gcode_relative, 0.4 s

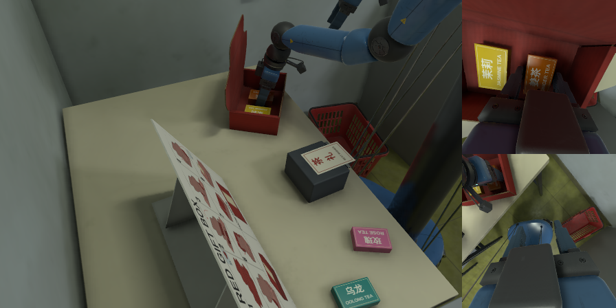R 289 -200 1008, 34 0 -94, 0 -100 0, 61. L 478 -39 822, 22 0 -97, 2 -100 0, 63. Base. Camera 378 922 1537, 14 -68 -72, -98 -21 0

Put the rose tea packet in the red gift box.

T2 G91 G1 X-0.8 Y1.4 Z39.6
